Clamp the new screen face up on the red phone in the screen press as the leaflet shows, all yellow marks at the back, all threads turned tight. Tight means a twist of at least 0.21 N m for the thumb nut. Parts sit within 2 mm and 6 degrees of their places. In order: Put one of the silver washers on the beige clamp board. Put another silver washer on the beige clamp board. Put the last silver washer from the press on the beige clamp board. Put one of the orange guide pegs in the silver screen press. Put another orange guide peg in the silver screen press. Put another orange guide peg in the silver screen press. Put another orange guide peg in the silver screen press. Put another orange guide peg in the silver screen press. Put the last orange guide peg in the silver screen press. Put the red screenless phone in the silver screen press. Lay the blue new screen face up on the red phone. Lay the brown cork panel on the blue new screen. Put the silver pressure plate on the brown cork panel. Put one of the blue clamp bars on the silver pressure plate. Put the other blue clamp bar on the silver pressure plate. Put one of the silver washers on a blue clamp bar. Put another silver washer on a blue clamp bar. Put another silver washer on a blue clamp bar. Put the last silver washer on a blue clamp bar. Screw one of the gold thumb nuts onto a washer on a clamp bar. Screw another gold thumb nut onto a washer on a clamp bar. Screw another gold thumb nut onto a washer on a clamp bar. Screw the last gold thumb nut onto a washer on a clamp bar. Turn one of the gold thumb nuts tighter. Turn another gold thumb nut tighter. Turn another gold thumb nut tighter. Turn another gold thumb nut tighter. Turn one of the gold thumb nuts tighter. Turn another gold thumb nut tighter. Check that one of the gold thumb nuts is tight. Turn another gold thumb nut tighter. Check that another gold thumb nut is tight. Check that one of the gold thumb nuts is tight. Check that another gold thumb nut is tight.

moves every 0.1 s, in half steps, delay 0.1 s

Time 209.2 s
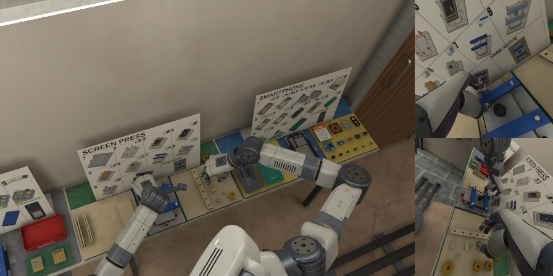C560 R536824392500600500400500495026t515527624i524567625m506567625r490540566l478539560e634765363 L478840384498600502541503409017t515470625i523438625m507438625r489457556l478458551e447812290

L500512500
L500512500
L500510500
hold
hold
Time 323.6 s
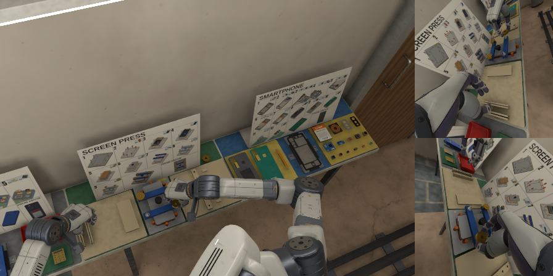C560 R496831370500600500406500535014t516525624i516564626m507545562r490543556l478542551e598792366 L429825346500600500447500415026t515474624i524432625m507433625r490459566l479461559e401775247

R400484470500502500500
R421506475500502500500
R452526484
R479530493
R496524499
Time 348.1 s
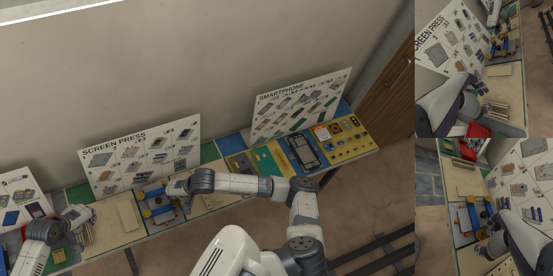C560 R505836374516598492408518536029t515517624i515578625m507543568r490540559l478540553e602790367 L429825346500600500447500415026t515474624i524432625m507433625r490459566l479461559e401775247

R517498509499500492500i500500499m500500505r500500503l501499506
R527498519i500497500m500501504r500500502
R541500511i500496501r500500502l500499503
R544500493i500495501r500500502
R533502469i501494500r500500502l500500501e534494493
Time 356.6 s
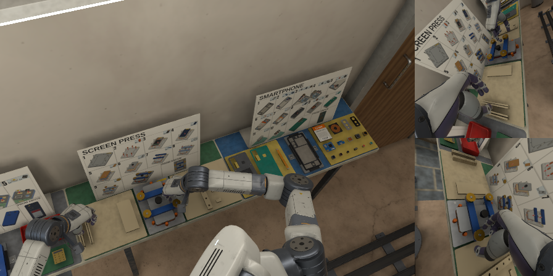C560 R503837375520598492409521536029t515517624i515577626m507544574r491540566l479539559e599790368 L429825346500600500447500415026t515474624i524432625m507433625r490459566l479461559e401775247

hold
R500488500
R500478500
R500472500
R500474500
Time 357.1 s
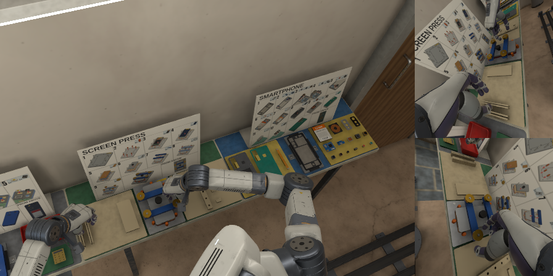C560 R503834376519598492409521536028t515517624i515576626m507544574r491540566l479539559e599789368 L429825346500600500447500415026t515474624i524432625m507433625r490459566l479461559e401775246

R500482500
hold
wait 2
Ri500502500m499500501
Rt500493501i502509501m499500512
Rt500483501i504518501m498514535
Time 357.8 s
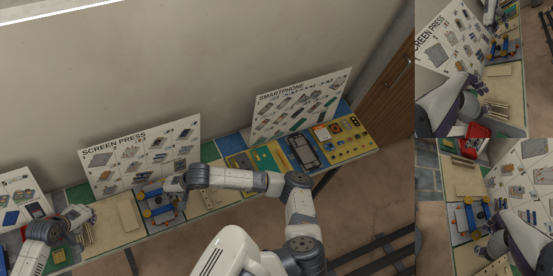C560 R503832376520598492409521536031t515515625i515580626m506543577r491540566l479539559e598788369 L429825346500600500447500415026t515474624i524432625m507433625r490459566l479461559e401775246

Rt500476499i504523499m498537546
Rt500478497i506516498m501557535
Ri505511497m502547515
Rm502527502
hold
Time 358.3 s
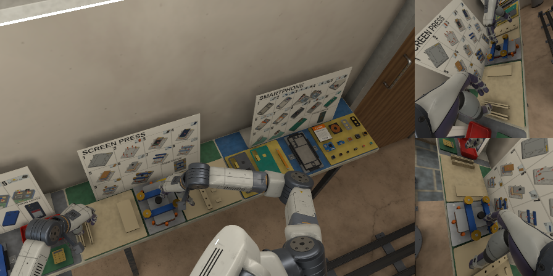C560 R503832376520598492409521536096t515488623i523605624m506603626r491540566l479539559e598788369 L429825346500600500447500415026t515474624i524432625m507433625r490459566l479461559e401775246

Ri501501500
Rm500501500
R496496497500498500500t500518502i500483502m500488500
R492490497500492502500
R481490491499482506500t500515501i500487500m500488500e491490509
R466498484499468508500t500511500i500491500m500488500
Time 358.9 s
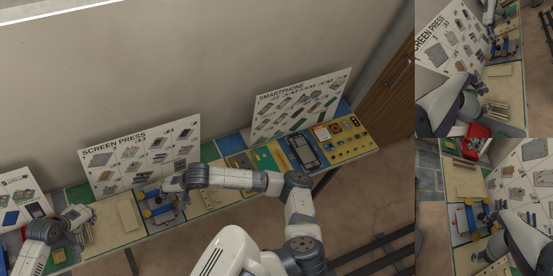C560 R502830375518598493407520531072t515505625i523589626m506594625r491540566l479539559e598788370 L429825346500600500447500415026t515474624i524432625m507433625r490459566l479461559e401775247

R455506479500458510500t500512500i500490500m500488500
R449508478500452512500t500513500i500489500m500488500
R451510478500452512500t500509500i500489500m500488500
R453510476500452514500t501503499i500498499m500497499r500500499
R453512476500452514500t502515497i499492499m500492498r500500498l500500498
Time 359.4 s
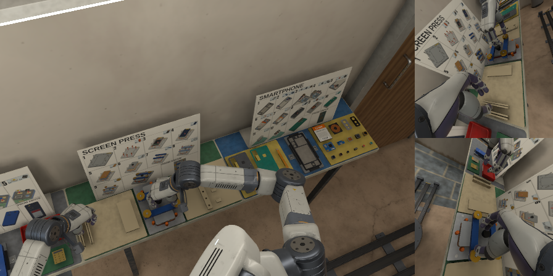C560 R490833370511599498401511494041t515519624i523575626m506576625r491540566l479539559e590788371 L429825346500600500447500415026t515474624i524432625m507433625r490459566l479461559e401775247

R453510478498454514500t500503499i500496499m500497499r499500500l501500500
R453510478498456512500t501513498i500490499m500491499r499501498l500500499
R455508481500458510500t499494501i501502500m500500501r500500501l500500501
R462510484500464510500r500500501
R474512488501474508500i500505501
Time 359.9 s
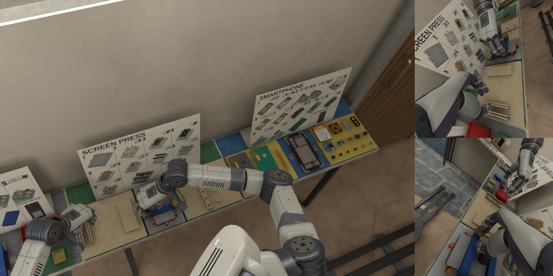C560 R479835365502600500409502459032t515524624i524571625m506571625r490540566l478539559e580789371 L429825346500600500447500415026t515474624i524432625m507433625r490459566l479461559e401775247

R487514492499484504500
R494514497
R498512500
R500512500
R500508500
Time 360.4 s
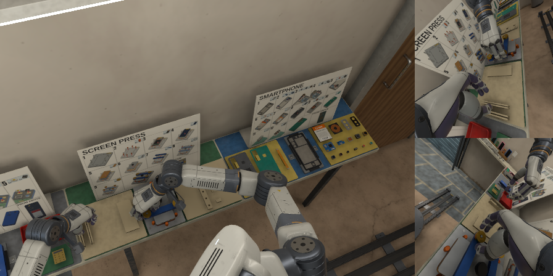C560 R477838364500600500412500453036t515521624i523573625m506572625r490540566l478539559e578790370 L429825346500600500447500415026t515474624i524432625m507433625r490459566l479461559e401775247

R500506500
hold
hold
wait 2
Rt500511500i500488500m500489500
hold
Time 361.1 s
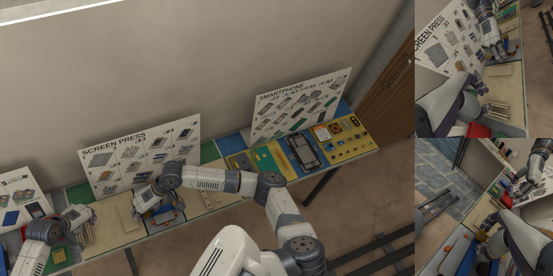C560 R477839364500600500412500453036t515522624i523572625m506572625r490540566l478539559e578791369 L429825346500600500447500415026t515474624i524432625m507433625r490459566l479461559e401775246

Rt500505500i500495500m500495500
Rt501508498i499496498m500498498r500500499l500500499
Rt503523492i498489496m500492495r500500497l501500497
Rt504535484i498483493m499485492
R500500500500516500500t504533485i498482493r500500497l501501497
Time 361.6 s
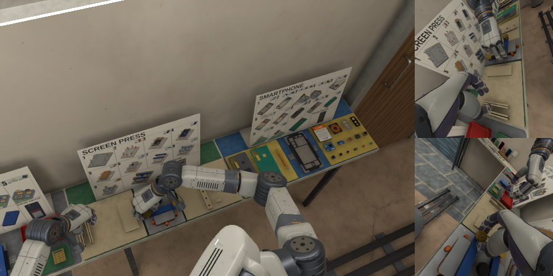C560 R477839364500600500412500453021t515530624i524566625m506565624r490540564l479539558e578791369 L429825346500600500447500415026t515474624i524432625m507433625r490459566l479461559e401775247

R500500498500546500500t504534485i497480493m499484494r500500497
R500498498500570500500l500500498
R500498498500576502500i496480493r500500497l500500498
R500500498500574500500
R498500500500568500500t508533485r500501497l500501498
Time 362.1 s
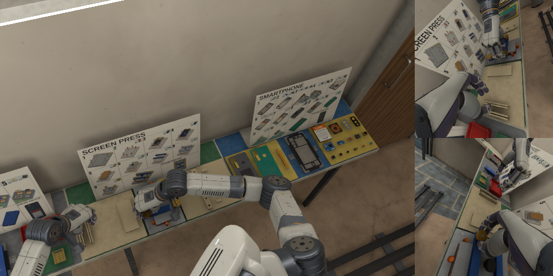C560 R477839364500600500400500495019t512531623i524565625m505564624r490540560l479540554e583796365 L429825346500600500447500415026t515474624i524432625m507433625r490459566l479461559e401775246

R498498500500564500500
R498498500500562500500
R498500498500564500500r500501499l500501498
R498500498500564500500
R498500498500562498500
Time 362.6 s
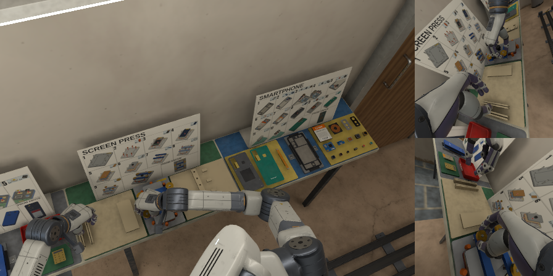C560 R477839363499600499412500547019t514530624i524565625m505563624r490541557l478541551e581805357 L429825346500600500447500415026t515474624i524432625m507433625r490459566l479461559e401775247

R498500498500560498500r500501499
R498498500500560498500
R498498500500558500500e456520469
R498500500500558498500
R498500500500558498500
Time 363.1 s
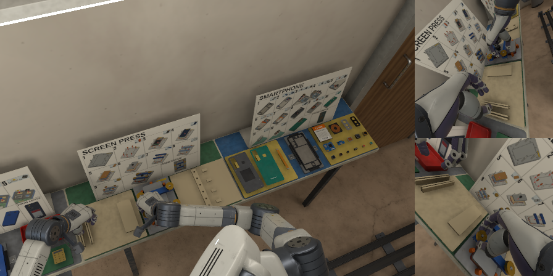C560 R477839363499600499444500583019t514530624i523565625m505563624r490542556l478542551e572811348 L429825346500600500447500415026t515474624i524432625m507433625r490459566l479461559e401776246

R498500500500558498500
R498498500500558498500
R498498500500556498500
R498500500500554498500e449496478
R498498500500542500500e461490492
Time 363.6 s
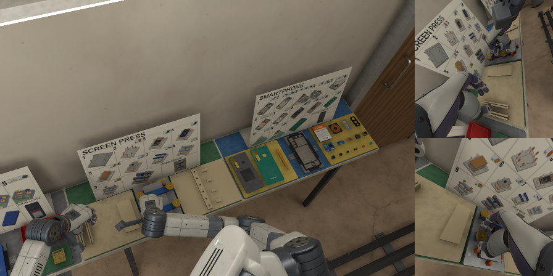C560 R477839363500600500489500599019t514530624i523565625m505563624r490542556l478542551e560813340 L429825346500600500447500415026t515474624i524432625m507433625r490459566l479461559e401775247

R498498500500524500500
hold
hold
hold
Rt504518494i499490497m501493497
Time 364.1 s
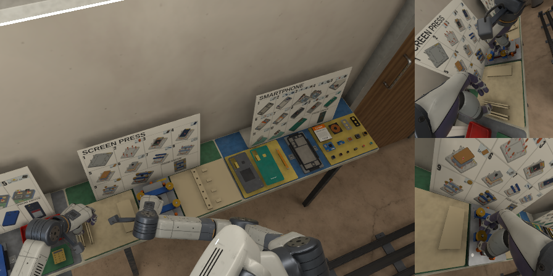C560 R477839363499600500504500600019t513530624i524565625m505563624r490542556l478542551e557812339 L429825346500600500447500415026t515474624i524432625m507433625r490459566l479461559e401775246

Rt499500500i500499500m500499500e498494512
Rt500498500i500502500m500502500
Rt500496500i499504500m499504500
Rt501492500i500508500m500508500r500499502l500499501
Rt502492500m501509500r500497503l501497503
Rt501495500i500503500m501505500r500499506l501498505
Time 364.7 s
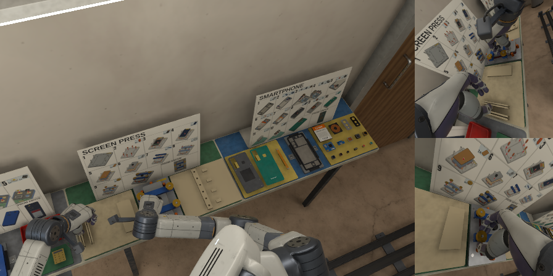C560 R477839363499600500504500600033t514523624i524572625m505570625r490541557l478541551e557811341 L429825346500600500447500415026t515474624i524432625m507433625r490459566l479461559e401775246

Rt501499500r500500504
Ri500499500m501499501r500499503l500500502e501496508
R500500500r500500502l500501503
Rr500500502e500492514
Rr500500502
